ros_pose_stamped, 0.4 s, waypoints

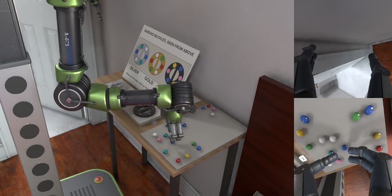R 359 -285 40, 0 1 -100, -22 -97 -1, 22, tips 0 -20 129, 12 19 130, -12 19 130. L 452 761 259, 41 63 -66, -16 -66 -73, 126, tips 0 75 145, 12 -74 147, -12 -74 147. Base. Camera -102 -991 749, 38 75 -54, 89 -45 -1
right_pose: {position: {x: 0.3588, y: -0.2847, z: 0.0399}, orientation: {x: -0.994, y: 0.112, z: 0.000, w: 0.003}}
right_gripper: {position: 0.0218}
right_thumb: {thumb_x: 0.0000, thumb_y: -0.0200, thumb_z: 0.1295}
right_index: {index_x: 0.0115, index_y: 0.0190, index_z: 0.1305}
right_middle: {middle_x: -0.0115, middle_y: 0.0189, middle_z: 0.1305}
left_pose: {position: {x: 0.4519, y: 0.7613, z: 0.2594}, orientation: {x: -0.897, y: 0.160, z: -0.164, w: 0.378}}
left_gripper: {position: 0.1261}
left_thumb: {thumb_x: 0.0000, thumb_y: 0.0752, thumb_z: 0.1454}
left_index: {index_x: 0.0115, index_y: -0.0741, index_z: 0.1465}
left_middle: {middle_x: -0.0115, middle_y: -0.0741, middle_z: 0.1465}
base: {forward: 0.0000, left: 0.0000, turn_left: 0.000}

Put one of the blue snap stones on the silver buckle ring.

right_pose: {position: {x: 0.3601, y: -0.2875, z: 0.0161}, orientation: {x: -0.994, y: 0.112, z: 0.000, w: -0.002}}
right_gripper: {position: 0.0210}
right_thumb: {thumb_x: 0.0000, thumb_y: -0.0200, thumb_z: 0.1296}
right_index: {index_x: 0.0115, index_y: 0.0187, index_z: 0.1303}
right_middle: {middle_x: -0.0115, middle_y: 0.0186, middle_z: 0.1303}
left_pose: {position: {x: 0.4515, y: 0.7616, z: 0.2594}, orientation: {x: -0.897, y: 0.159, z: -0.164, w: 0.378}}
base: {forward: -0.0002, left: -0.0002, turn_left: 0.000}
